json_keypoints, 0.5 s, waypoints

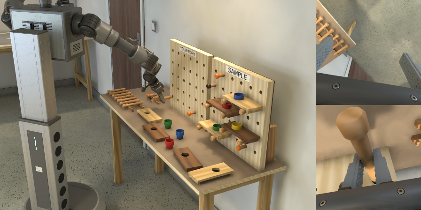R 550 -484 81, 33 -29 -90, 67 75 1, 18. L 373 106 588, 0 0 -100, 0 100 0, 110. Base. Camera -1809 -1429 1076, 86 35 -38, 38 -92 -1
{"right": {"points": [510.2, -449.0, 188.6, 537.5, -497.7, 80.7, 562.5, -469.6, 80.9]}, "left": {"points": [372.9, 105.9, 708.1, 372.8, 170.8, 588.1, 372.9, 40.8, 588.1]}, "base": [0.0, 0.0, 0.000]}

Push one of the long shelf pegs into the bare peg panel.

{"right": {"points": [513.6, -451.1, 188.8, 546.7, -493.7, 81.1, 560.3, -478.4, 81.2]}, "left": {"points": [372.6, 106.1, 708.1, 372.6, 171.1, 588.1, 372.7, 41.1, 588.2]}, "base": [-0.2, 0.0, 0.000]}
